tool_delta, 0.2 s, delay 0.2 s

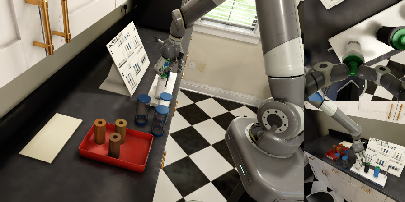R 136 549 969, -10 99 9, 67 1 74, 10, tips 0 -20 158, 30 95 176, 0 14 160, -30 94 176. Camera 1640, 8 60 79, 99 -14 0

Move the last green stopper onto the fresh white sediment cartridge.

R499499502500501500490t500505498i500500500m500493496r500500500
